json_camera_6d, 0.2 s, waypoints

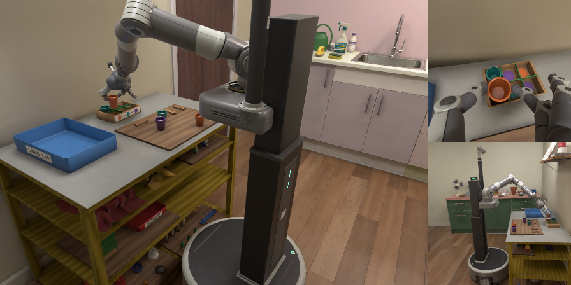R -515 -238 1557, -48 43 77, 72 -31 62, 46, tips 0 -36 176, 30 105 171, 0 33 178, -30 109 169. Base. Camera 1433, 2 -89 -45
{"arm": {"position": [-0.515, -0.238, 1.557], "rotation": [-0.509, -0.846, 0.158, 0.716, -0.314, 0.624], "gripper": 0.046, "thumb": [0.000, -0.036, 0.176], "index": [0.030, 0.105, 0.171], "middle": [0.000, 0.033, 0.178], "ring": [-0.030, 0.109, 0.169]}, "base": [0.000, 0.000, 0.000]}

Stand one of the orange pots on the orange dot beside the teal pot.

{"arm": {"position": [-0.515, -0.234, 1.559], "rotation": [-0.508, -0.847, 0.158, 0.716, -0.313, 0.624], "gripper": 0.031, "thumb": [0.000, -0.031, 0.175], "index": [0.030, 0.105, 0.171], "middle": [0.000, 0.026, 0.177], "ring": [-0.030, 0.113, 0.166]}, "base": [0.000, 0.000, 0.000]}
